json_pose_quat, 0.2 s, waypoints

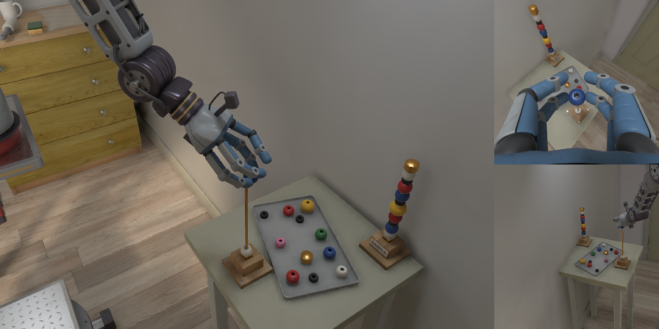R 615 -483 297, 50 -56 -66, -75 -66 0, 23, tips 18 -20 147, 18 19 146, -18 20 146, -18 -20 147. Camera 297 -957 761, 42 66 -62, 84 -54 0
{"arm": {"position": [0.615, -0.483, 0.297], "rotation": [0.167, 0.831, -0.375, 0.376], "gripper": 0.023, "thumb": [0.018, -0.020, 0.147], "index": [0.018, 0.019, 0.146], "middle": [-0.018, 0.020, 0.146], "ring": [-0.018, -0.020, 0.147]}}

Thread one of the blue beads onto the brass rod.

{"arm": {"position": [0.611, -0.478, 0.296], "middle": [-0.018, 0.013, 0.144], "ring": [-0.018, -0.013, 0.144]}}
